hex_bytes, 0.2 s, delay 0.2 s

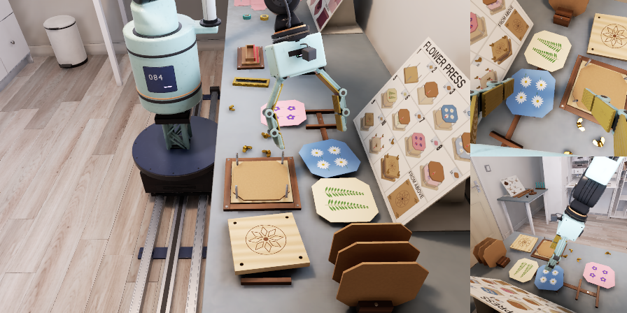R 168 577 737, 21 89 -41, -96 11 -25, 152. Base. Camera 674, -3 65 76, 100 4 0

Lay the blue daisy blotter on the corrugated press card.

7C073184B7B586F7C322F800800800
